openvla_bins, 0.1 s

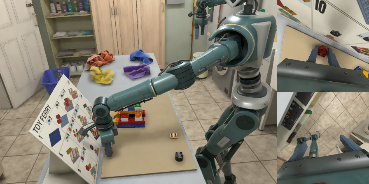R 424 -392 1531, 5 88 47, 52 -43 74, 110. L -122 237 894, 5 88 48, -30 -44 85, 31. Base. Camera 644, -5 -88 -47

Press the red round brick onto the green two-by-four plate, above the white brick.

128 128 128 128 128 128 255 128 128 128 128 128 128 46 128 128 128
